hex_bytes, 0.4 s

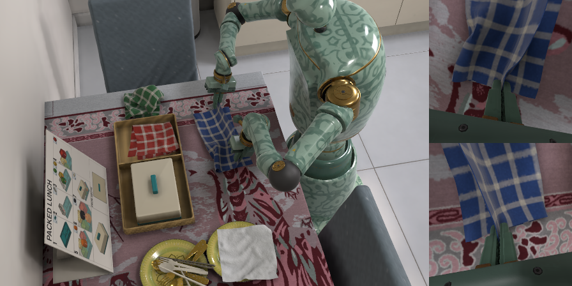R -14 1587 1423, -18 95 -25, -93 -25 -27, 2. L 64 1586 1164, -28 96 5, 93 25 28, 2. Base. Camera 1629, -1 79 61, 100 1 0

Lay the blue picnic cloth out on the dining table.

7E878687B7F07FE7FEFFF7E787787D81B804804FF7800800800
